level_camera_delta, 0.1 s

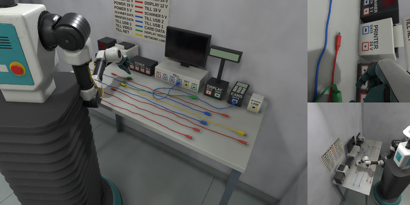R -143 637 1207, 55 81 20, -34 0 94, 15, tips 15 26 124, 15 69 126, 6 44 74, -10 40 66, -22 39 60. Base. Camera 695, 2 59 81, 100 -3 0

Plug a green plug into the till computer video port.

R501505504494515503506t500496500i500504499m500500500r500501499l500500500 B500500500
